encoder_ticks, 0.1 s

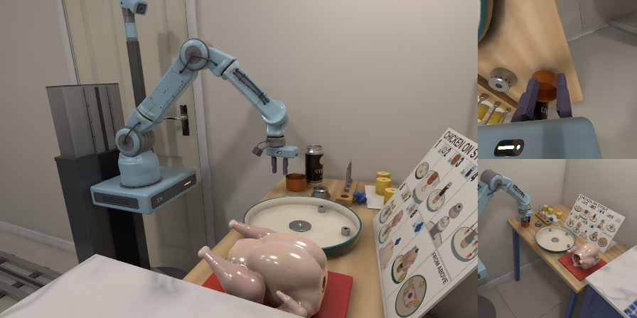R joints -8 40 6 97 -19 51 -76, 584 116 87, -1 0 -100, -99 17 1, 30. Torso joints 471. Base. Camera 899 -835 401, -42 87 -26, 91 42 -5
1952,2502,2116,3154,1834,2626,1179,30,471,0,0,2048

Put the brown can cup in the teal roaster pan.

1924,2513,2111,3127,1834,2644,1209,30,471,0,0,2048
